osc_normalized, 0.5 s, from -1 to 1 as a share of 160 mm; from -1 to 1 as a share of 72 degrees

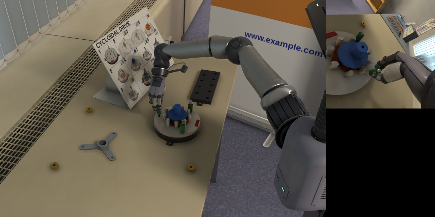R 418 -475 86, 0 0 -100, 35 94 0, 11, tips 12 26 104, 20 49 105, 6 50 105, -8 35 50. Base. Camera 465 594 903, -5 -79 -61, -100 6 0

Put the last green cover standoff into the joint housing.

[-0.001, 0.005, -0.067, 0.000, 0.000, 0.000, 1.00, 0.001, -0.026, 0.011, 0.004, 0.012, 0.003, 0.001, 0.015, 0.008, 0.000, 0.000, 0.000, 0.000, 0.000, 0.000]
